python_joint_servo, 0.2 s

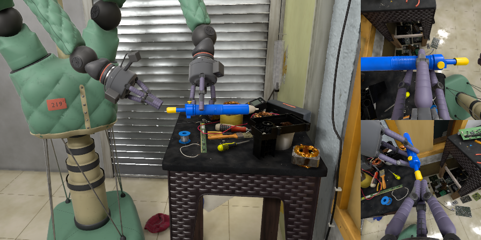R joints -27 37 47 78 145 27 -23, 525 239 214, 46 74 -49, 88 -32 34, 2. L joints 34 11 47 79 63 22 -90, 563 356 192, 62 -27 -74, -1 -94 33, 42. Torso joints 235. Camera 1351 57 495, -89 27 -37, 30 95 -3
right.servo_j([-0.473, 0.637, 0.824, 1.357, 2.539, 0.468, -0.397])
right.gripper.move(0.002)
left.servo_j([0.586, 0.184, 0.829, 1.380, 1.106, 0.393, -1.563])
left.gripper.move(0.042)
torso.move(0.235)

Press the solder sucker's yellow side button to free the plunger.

right.servo_j([-0.572, 0.628, 0.802, 1.305, 2.679, 0.334, -0.415])
right.gripper.move(0.001)
left.servo_j([0.586, 0.185, 0.828, 1.378, 1.106, 0.393, -1.564])
left.gripper.move(0.031)
